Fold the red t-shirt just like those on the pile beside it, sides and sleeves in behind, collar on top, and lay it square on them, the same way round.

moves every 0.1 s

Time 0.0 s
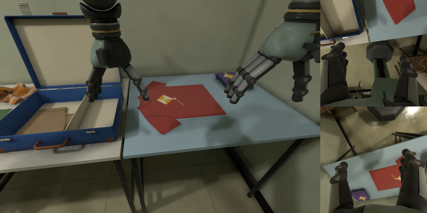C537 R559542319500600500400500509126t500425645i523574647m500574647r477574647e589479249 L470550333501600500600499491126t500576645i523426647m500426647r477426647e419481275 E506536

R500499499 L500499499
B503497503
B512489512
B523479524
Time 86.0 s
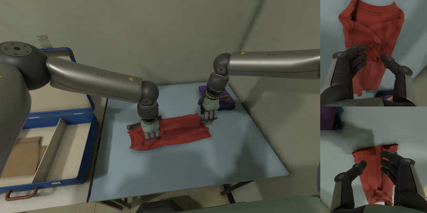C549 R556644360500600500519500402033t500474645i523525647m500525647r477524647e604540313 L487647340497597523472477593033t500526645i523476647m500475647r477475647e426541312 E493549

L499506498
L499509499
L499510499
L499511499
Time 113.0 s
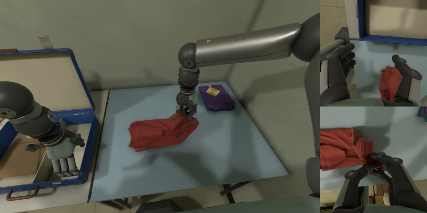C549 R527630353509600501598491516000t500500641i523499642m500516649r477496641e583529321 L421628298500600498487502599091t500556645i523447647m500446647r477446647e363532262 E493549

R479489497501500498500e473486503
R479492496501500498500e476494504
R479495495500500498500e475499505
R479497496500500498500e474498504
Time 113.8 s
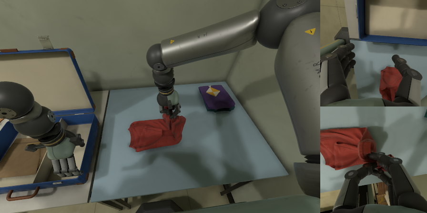C549 R509627350517599502597483516000t500500641i523498642m500516649r477496641e559522323 L422628298500600498487502599091t500556645i523447647m500446647r477446647e364532262 E493549

R483500496501500498500
R484501497501500498500
R484502497500500498500
R485502496500500498500
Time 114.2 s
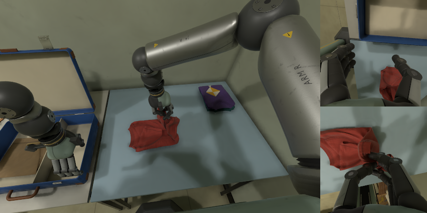C549 R501628349520598502597480515000t500500641i523498642m500516649r477496641e549524323 L422628298500600498487502599091t500556645i523447647m500446647r477446647e364532262 E493549

R487502496e478499497
R492501497501500499500
hold
hold
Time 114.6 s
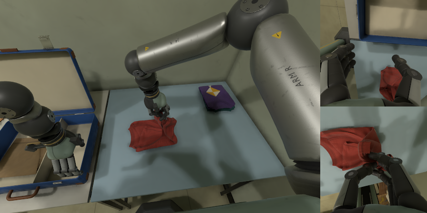C549 R498629348522598503596478515000t500500641i523498642m500516649r477496641e544523322 L422628298500600498487502599091t500556645i523447647m500446647r477446647e364532263 E493549

hold
hold
hold
hold
hold
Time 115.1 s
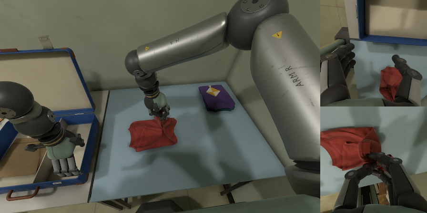C549 R498629348522598503596478515000t500500641i523498642m500516649r477496641e544523322 L422628298500600498487502599091t500556645i523447647m500446647r477446647e364532262 E493549

hold
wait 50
R500499499501502500500
R499500499502505500500
R497500498503506501500
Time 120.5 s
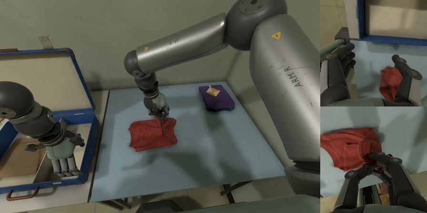C549 R498629348522598504597478510000t500500641i523498642m500516649r477496641e543523322 L422628298500600498487502599091t500556645i523447647m500446647r477446647e364532262 E493549

R496500498503506501500
R495501498503507501500
R494502498504508500500
R494503497504508500500
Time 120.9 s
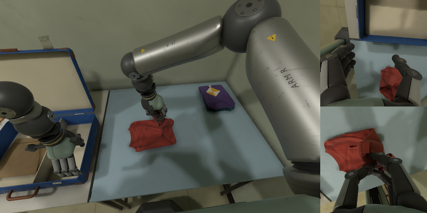C549 R495630347522597506598478498000t500500641i523498642m500516649r477496641e542524322 L422628298500600498487502599091t500556645i523447647m500446647r477446647e364532262 E493549

R493504497504509501500
R492505497505509501500e489501498
R491505497505509501500e484498496
R490505497505509501500e484502497
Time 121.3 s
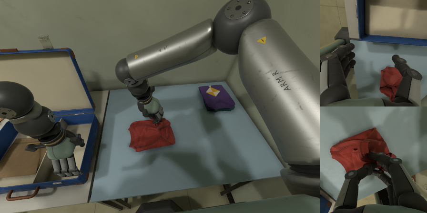C549 R490632346522597510597480483000t500500641i523498642m500516649r477496641e537525321 L422628298500600498487502599091t500556645i523447647m500446647r477446647e364532263 E493549

R490506497504509501500
R489508497504509501500
R489508497505509501500
R489508496505509500500i500498499
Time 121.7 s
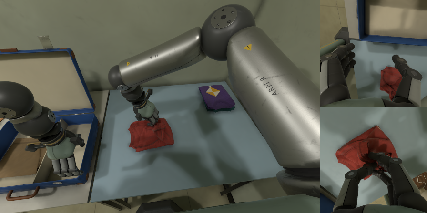C549 R485636345522597513593483469000t500500641i523498642m500516649r477496641e532528321 L422628298500600498487502599091t500556645i523447647m500446647r477446647e364532263 E493549

R488508497505508500500
R487509497504504501500r500499500
R487511496503500501500
R487513496503497500500
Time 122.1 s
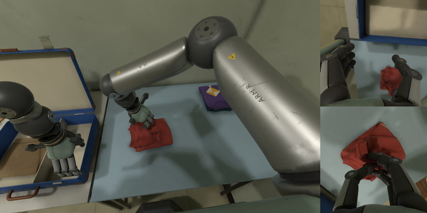C549 R479641344523596517592485463000t500500641i523498642m500516649r477496641e526532320 L422628298500600498487502599091t500556645i523447647m500446647r477446647e364532263 E493549

R487516496502496500500
R487516497502497500500
R488516497502497500500e486518497
R489515496502497500500
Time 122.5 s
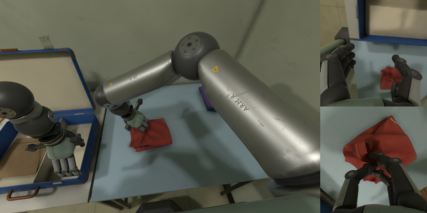C549 R473649343522595521593485468000t500500641i523498642m500516649r477496641e519539318 L422628298500600498487502599091t500556645i523447647m500446647r477446647e364532263 E493549

R490513497502498500500
R494507498
hold
R502499499500499501500
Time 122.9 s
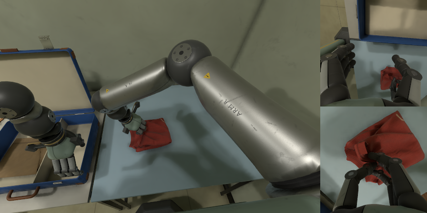C549 R471652343522595523594486469000t500500641i523498642m500516649r477496641e516542317 L422628298500600498487502599091t500556645i523447647m500446647r477446647e364532263 E493549

hold
hold
hold
hold
R500500500498498500500
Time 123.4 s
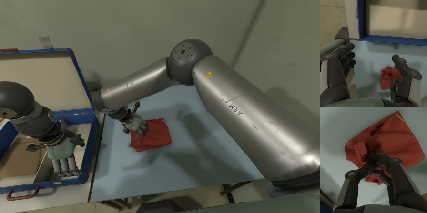C549 R471652343521595523594486470000t500500641i523498642m500516649r477496641e516542317 L422628298500600498487502599091t500556645i523447647m500446647r477446647e364532263 E493549

R500502501496495499500
R501503501495492499500
R501503501494491500500
R500504501494491500500e502508502
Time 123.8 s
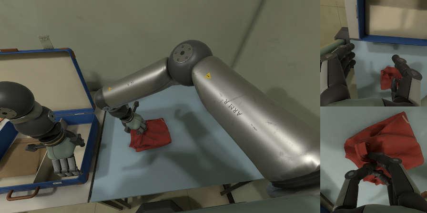C549 R471653343520596518597483481000t500500641i523498642m500516649r477496641e517543318 L422628298500600498487502599091t500556645i523447647m500446647r477446647e364532263 E493549

R500504501493491500500e501514502
R500504501493491499500
R501504501494491499500
R500503500495492500500
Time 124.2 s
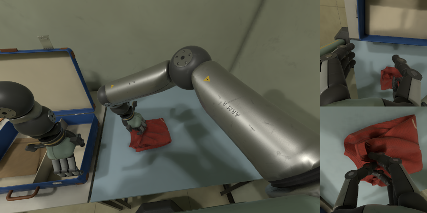C549 R470655344520597511598481496000t500500641i523498642m500516649r477496641e517546318 L422628298500600498487502599091t500556645i523447647m500446647r477446647e364532263 E493549

R500502500495493500500
hold
hold
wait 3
R502500499
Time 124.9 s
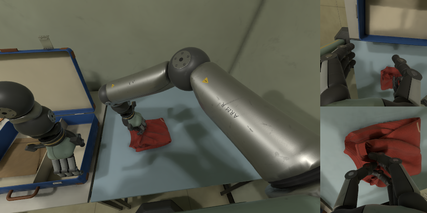C549 R470656344519598507598480503000t500500641i523498642m500516649r477496641e516547318 L422628298500600498487502599091t500556645i523447647m500446647r477446647e364532263 E493549

hold
hold
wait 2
R501499499500500501500t500509495i500501500m500481493r500502501
R501499499500500502500t500497501i500508503m500489496r500510504
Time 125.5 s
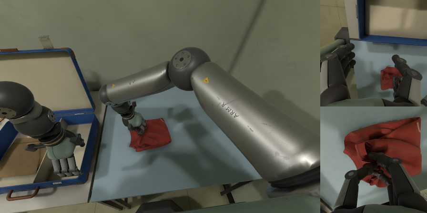C549 R470656344519598507598481503000t500500641i523498642m500516649r477496641e517547318 L422628298500600498487502599091t500556645i523447647m500446647r477446647e364532263 E493549

Rt500491504i500510504m500492497r500512505
R501498499500500501500t500485504i500514504m500496497r500514504
R500498499500500502500t500488504i500509503m500493497r500507502
R499499499t500487502i500508501m500498498r500507501
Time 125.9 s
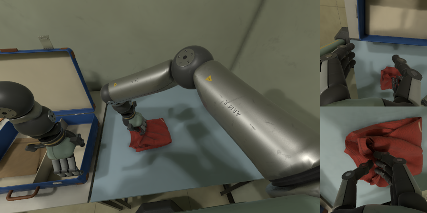C549 R470656344517598507599483503004t500489644i523510646m500511646r477509646e519546319 L422628298500600498487502599091t500556645i523447647m500446647r477446647e364532263 E493549

R500499499500500501500t500495501i500502500r500503501
R499499499499500502500t500496500i500504500m500505501r500506501
Rt500500499i500501500m500504501r500503501
R499499499500500501500t500497500i500505500m500506501r500505500
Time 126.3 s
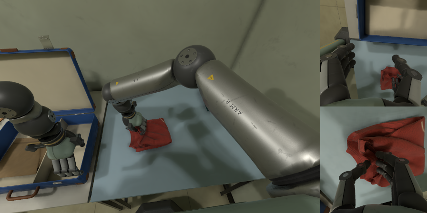C549 R469656344515599506599485503012t500483645i523514647m500513646r477514647e520546319 L422628298500600498487502599091t500556645i523447647m500446647r477446647e364532263 E493549

R499499498500500502500t500499500i500501500m500502500r500502500
R499499498t500496500i500504500m500505500r500504500
R499499499500500501500t500499500i500501500m500501500r500501500
R499499499500500502500t500496500i500505500m500505500r500504500
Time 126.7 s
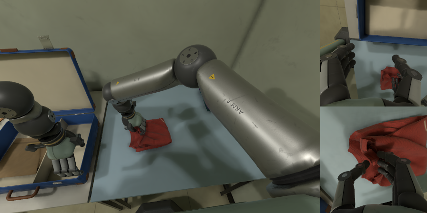C549 R468656344513599506599487503019t500481645i523517647m500517647r477517647e520546320 L422628298500600498487502599091t500556645i523447647m500446647r477446647e364532263 E493549

R499500499500500502500t500495500i500505500m500505500r500505500
R498500499500500503500
R495499498500500504500t500499500i500501500m500501500r500501500
R494499498499500505500t500498500i500502500m500502500r500502500
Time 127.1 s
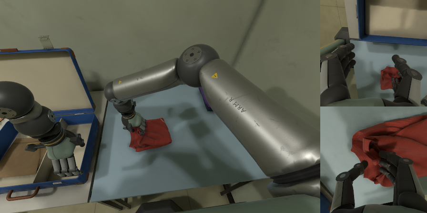C549 R466656344508599506600492503027t500477645i523521647m500522647r477521647e522546321 L422628298500600498487502599091t500556645i523447647m500446647r477446647e364532263 E493549

R493499498499500505500m500501500
R492499498500500505500
R492500498500500504500
R491500498499500504500
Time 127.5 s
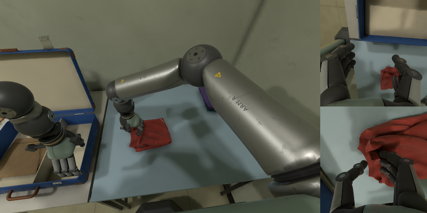C549 R462656343501600505600498503029t500476645i523523647m500523647r477523647e524547322 L422628298500600498487502599091t500556645i523447647m500446647r477446647e364532263 E493549

R490499498499500505500t500499500m500501500
R491499498500500505500
R493499498500500505500
R494499498500500504500
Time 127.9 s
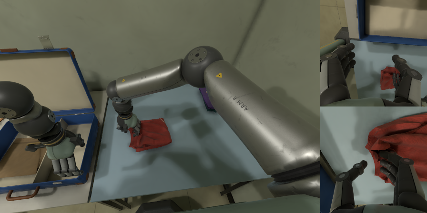C549 R458656343494600504600506503030t500475645i523523647m500523647r477523647e526548322 L422628298500600498487502599091t500556645i523447647m500446647r477446647e364532263 E493549

R494499498500500504500t500499500i500501500m500501500r500501500
R494498498
R496496499499500502500r500502500
R497491498t500499500i500501500m500501500
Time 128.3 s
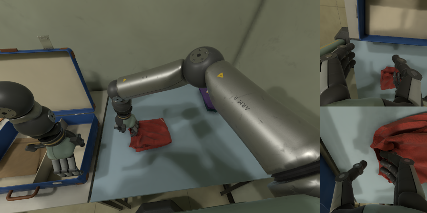C549 R455655342490599504599510503032t500474645i523524647m500524647r477524647e526548322 L422628298500600498487502599091t500556645i523447647m500446647r477446647e364532263 E493549

R498486499i500501500
R498483499t500498500i500502500m500501500r500501500
R498482499t500499500i500501500
R498482499t500498500i500502500m500502500r500502500
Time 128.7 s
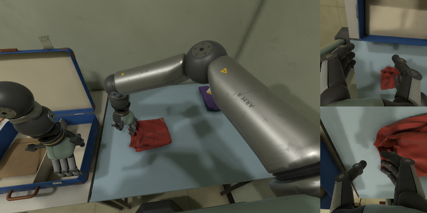C549 R453649342490599503599510503034t500473645i523525647m500525647r477525647e527544322 L422628298500600498487502599091t500556645i523447647m500446647r477446647e364532263 E493549

R500484499t500499500i500501500m500501500r500501500
R503486499500500499500t500498500i500502500m500502500r500502500
R505487500t500499500i500501500m500501500r500501500
R508487501500500499500t500498500i500502500m500502500r500502500
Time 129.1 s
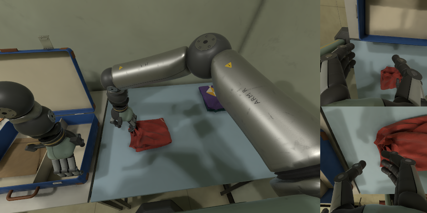C549 R454643342491600503600509503037t500472645i523527647m500527647r477527647e527540322 L422628298500600498487502599091t500556645i523447647m500446647r477446647e364532263 E493549

R511488501500500498500t500499500i500501500m500501500r500501500
R514489501499500498500t500498500i500502500m500502500r500502500
R516488501t500499500i500501500m500501500r500501500
R518489502500500498500t500498500i500502500m500502500r500502500
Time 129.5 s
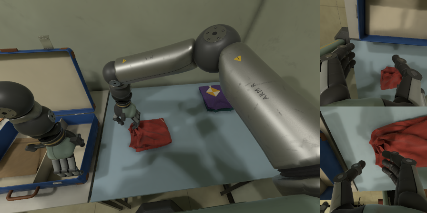C549 R459638343493600503600507503040t500470645i523528647m500528647r477528647e531536323 L422628298500600498487502599091t500556645i523447647m500446647r477446647e364532263 E493549

R518490502500500498500
R512493501
hold
hold
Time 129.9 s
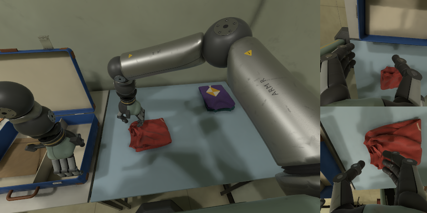C549 R464635344495600503600505503042t500469645i523530647m500529647r477529647e535534323 L422628298500600498487502599091t500556645i523447647m500446647r477446647e364532263 E493549

hold
hold
R511500500 L505499502500504500500t500499500m500501500r500501500
R521501501t500499500m500501500 L509499504500508500500t500497500i500501500r500502500
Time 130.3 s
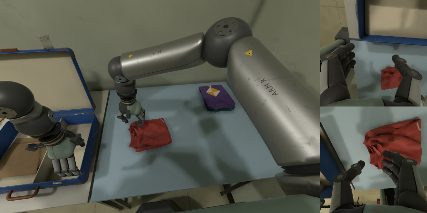C549 R466635344495600503600505503042t500469645i523530647m500529647r477529647e536534324 L422628298500600498490502599091t500556645i523447647m500447647r477446647e365531264 E493549

R526501502499499500500i500501500r500501500 L511500505500509500500t500499500
R526501502 L511500505500509500500t500498500
R527501501 L510500505500510500500t500492500i500504500m500504500r500504500e508494512
R528501501500499499500 L510500505501511500500t500498500i500502500m500503500r500503500
